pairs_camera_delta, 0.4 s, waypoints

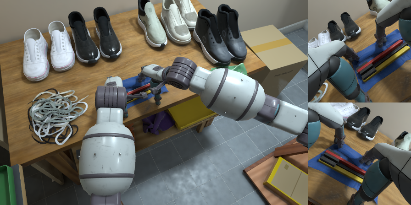R -19 -56 896, -13 53 84, -52 -76 40, 118, tips 21 -10 153, 30 124 155, 6 132 154. L -138 -12 863, 3 45 89, 33 84 -43, 119, tips 21 12 152, 30 -128 154, 5 -135 154. Base. Camera 1495, 1 -56 -83

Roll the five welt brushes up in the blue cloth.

R: position x=-4 y=-3 z=+6 rotation rx=-1.0 ry=+0.5 rz=-0.3 grip=+1 thumb thumb_x=+1 thumb_y=-8 thumb_z=-3 index index_x=+0 index_y=+5 index_z=-1 middle middle_x=+0 middle_y=+8 middle_z=-1 | L: position x=-3 y=-2 z=+6 rotation rx=-1.5 ry=+0.7 rz=+0.0 thumb thumb_x=+0 thumb_y=+7 thumb_z=-2 index index_x=+0 index_y=-3 index_z=+0 middle middle_x=+0 middle_y=-4 middle_z=-1 | base forward=+0 left=+0 turn_left=+0.0
